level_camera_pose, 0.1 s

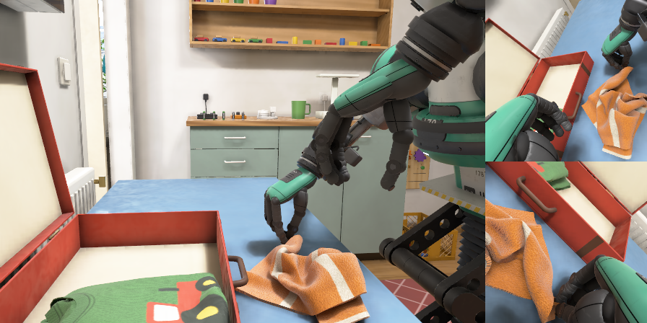R 90 271 715, 1 100 0, -95 1 -31, 0, tips 16 42 124, 22 54 126, 5 41 121, -13 47 121, -28 49 109. L 147 90 444, 0 100 0, 80 0 -60, 40, tips 15 -19 124, 21 -74 125, 4 -74 125, -13 -75 122, -27 -77 109. Base. Camera 304, 0 17 99, 100 -1 0
R522568429501600500405501469000t500500500i500500500m500500500r500500500l500500500 L537523361500600500580500440040t500500500i500500500m500500500r500500500l500500500 B500500500

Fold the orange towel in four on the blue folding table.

R522563430501600500405501469000t505537479i497476489m500497499
